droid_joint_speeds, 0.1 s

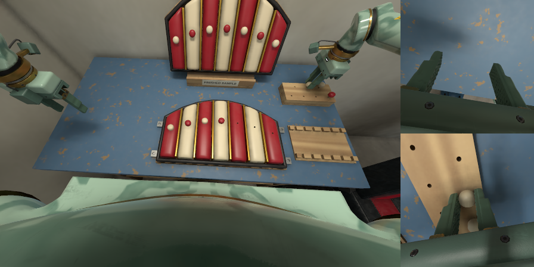R joints 100 49 -106 61 -109 90 -105, 594 -431 52, 0 0 -100, 100 -1 0, 21. L joints 83 89 -74 123 124 -108 68, 376 419 126, 0 0 -100, 0 -100 0, 68. Torso joints 266. Base. Head 3 66. Camera 156 3 472, 41 2 -91, 5 -100 0

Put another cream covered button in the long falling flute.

[0.23, 0.06, -0.05, 0.09, -0.04, 0.23, -0.08, 1.00, 0.00, 0.01, 0.00, 0.01, 0.00, 0.01, -0.01, 0.38, 0.000, 0.000, 0.000, 0.00, 0.00, 0.00]
